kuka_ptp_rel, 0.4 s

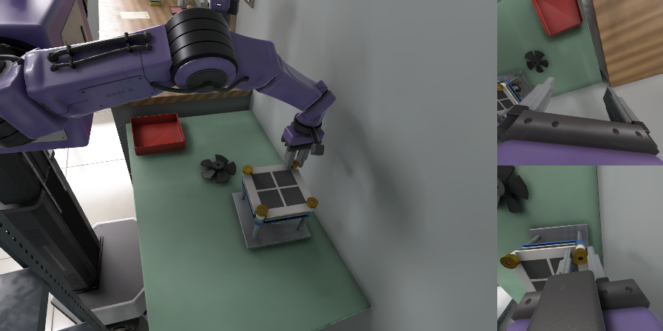R joints 113 8 27 63 -15 -68 -53, 627 -175 155, 0 0 -100, 100 8 0, 29. L joints 162 11 15 105 3 -72 14, 480 200 347, 0 0 -100, 42 91 0, 94. Torso joints 815. Base. Camera 288 -655 696, 27 64 -71, 96 -27 13

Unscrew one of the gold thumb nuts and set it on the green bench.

R: PTP_REL {A1 -0.57, A2 1.50, A3 2.95, A4 0.16, A5 -3.45, A6 -1.42, A7 -15.17}
R: GRIP(0.0)
L: PTP_REL {A1 -0.10, A2 0.01, A3 -0.02, A4 -0.10, A5 0.00, A6 -0.02, A7 -0.03}
